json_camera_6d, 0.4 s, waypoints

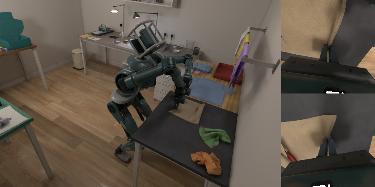R 283 113 1315, -6 82 57, -86 -33 39, 6. L 353 53 1412, -6 82 57, -86 -33 39, 8. Base. Camera 1592, 6 -82 -57
{"right": {"position": [0.283, 0.113, 1.315], "rotation": [-0.510, 0.465, -0.724, -0.858, -0.330, 0.393], "gripper": 0.006}, "left": {"position": [0.353, 0.053, 1.412], "rotation": [-0.509, 0.461, -0.727, -0.858, -0.335, 0.389], "gripper": 0.008}, "base": [0.000, 0.000, 0.000]}

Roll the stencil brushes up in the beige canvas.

{"right": {"position": [0.287, 0.118, 1.314], "rotation": [-0.510, 0.460, -0.727, -0.858, -0.328, 0.394], "gripper": 0.000}, "left": {"position": [0.357, 0.056, 1.412], "rotation": [-0.508, 0.463, -0.726, -0.859, -0.335, 0.387], "gripper": 0.006}, "base": [0.000, 0.000, 0.000]}
